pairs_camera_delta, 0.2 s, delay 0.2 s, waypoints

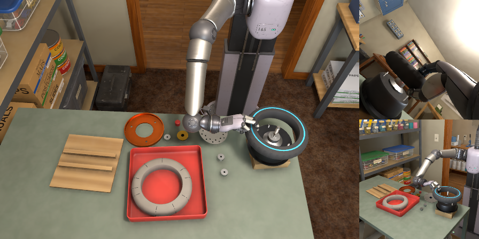R 242 33 991, 79 42 44, 60 -41 -68, 33, tips 12 15 104, 20 61 105, 5 59 105, -9 36 47. Base. Camera 984, 0 -58 -81

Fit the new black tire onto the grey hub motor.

position x=+2 y=+3 z=+8 rotation rx=-0.4 ry=+0.5 rz=-0.2 grip=-15 thumb thumb_x=+5 thumb_y=+34 thumb_z=-12 index index_x=-2 index_y=-17 index_z=-5 middle middle_x=-1 middle_y=-12 middle_z=-5 ring ring_x=+0 ring_y=+0 ring_z=+0
